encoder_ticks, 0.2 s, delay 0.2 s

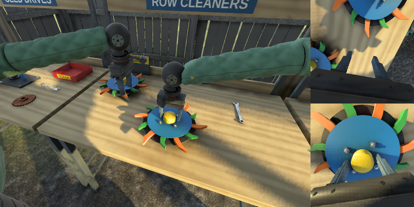R joints 104 18 -106 115 -83 74 94, 599 112 74, 0 0 -100, 0 100 0, 70. L joints 94 67 -82 127 98 -98 -30, 599 317 182, 0 0 -100, -100 1 0, 54. Torso joints 598. Base. Camera 144 31 518, 74 24 -63, 31 -95 0
3233,2252,847,3351,1107,2894,3114,70,3113,2809,1118,3493,3158,931,1708,54,598,0,0,2048

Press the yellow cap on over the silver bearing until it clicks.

3265,2279,877,3367,1147,2924,3100,70,3113,2809,1119,3494,3158,931,1709,54,598,0,0,2048
